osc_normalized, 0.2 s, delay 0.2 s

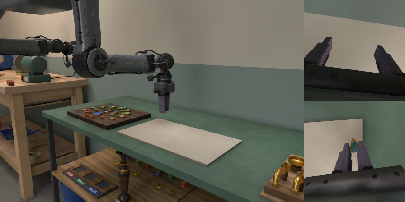R 370 -326 68, 0 -1 -100, 100 3 0, 17. L 414 246 305, 98 -3 -17, 4 100 4, 94. Base. Camera -459 -899 323, 77 60 -21, 61 -79 1

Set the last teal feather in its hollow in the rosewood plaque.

[-0.038, 0.355, 0.000, 0.004, -0.001, 0.577, 1.00, 0.000, 0.000, 0.000, 0.000, 0.000, 0.000, -1.00, 0.000, 0.000, 0.000]
